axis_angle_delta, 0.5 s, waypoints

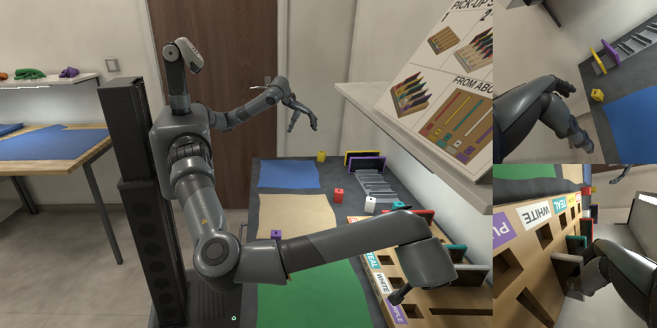R 617 -509 867, 73 -11 -68, 16 99 1, 6, tips 17 33 123, 24 56 125, 6 55 124, -14 43 57. L 549 258 952, 0 0 -100, -100 0 0, 96, tips 17 13 122, 29 -106 123, 6 -107 125, -18 -107 121. Base. Camera 140 -881 1379, 11 89 -45, 99 -15 -5

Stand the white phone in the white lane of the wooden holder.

right position: 0.0 0.0 -1.0; rotation: 0.57 0.11 -0.81 0.7; gripper: 0.0; thumb: 0.5 3.1 -1.4; index: -0.2 -1.9 -0.8; middle: 0.0 -1.4 -0.7; ring: 0.0 0.0 0.0
left position: -0.1 0.1 0.0
base: 0.0 0.0 0.0
